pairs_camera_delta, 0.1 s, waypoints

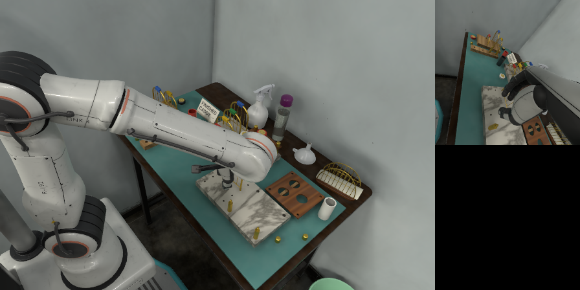R 23 97 872, -6 67 74, -8 -75 66, 29, tips 21 41 177, 34 92 178, 9 92 178, -14 57 94, -30 56 84. Base. Camera 808, 5 -73 -69

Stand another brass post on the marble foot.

position x=-17 y=-19 z=+17 rotation rx=+0.8 ry=+0.4 rz=+0.4 grip=-1 thumb thumb_x=+0 thumb_y=+0 thumb_z=+0 index index_x=+0 index_y=+0 index_z=+0 middle middle_x=+0 middle_y=+0 middle_z=+0 ring ring_x=+0 ring_y=+0 ring_z=-1 little little_x=+0 little_y=+0 little_z=+0 | base forward=+0 left=+1 turn_left=+0.0
